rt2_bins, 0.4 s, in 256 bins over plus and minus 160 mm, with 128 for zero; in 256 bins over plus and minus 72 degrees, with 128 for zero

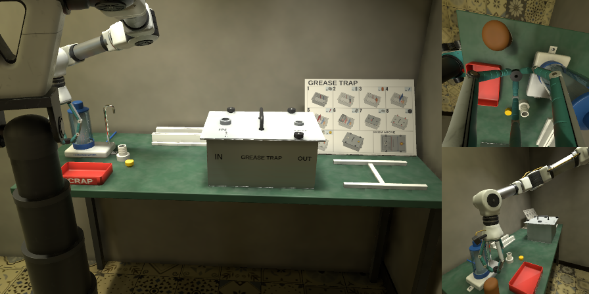R 544 34 100, 1 0 -100, 78 -63 1, 22, tips 0 -16 198, 16 9 199, -15 9 199. Base. Camera -844 -244 610, 90 -19 -39, -22 -98 -1

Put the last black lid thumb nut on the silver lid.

0 96 72 155 128 128 134 244 128 128 128 128 128 128 128 128 128 128 128 128
